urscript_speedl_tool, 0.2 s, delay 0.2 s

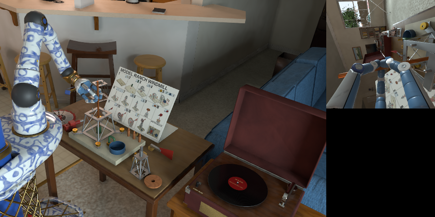R -266 764 1355, 74 20 -64, 25 80 54, 4, tips 0 -7 146, 7 2 143, -13 9 146. Base. Camera 1009, 4 51 86, 100 -8 0

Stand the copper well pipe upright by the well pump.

speedl(in_tool([0.010, 0.015, 0.005, 0.00, 0.00, 0.00]), a=5)
rq_move(255)
set_thumb([0.000, 0.000, 0.000])
set_index([0.000, 0.000, 0.000])
set_middle([0.000, 0.000, 0.000])
set_base([0.000, 0.000, 0.00])
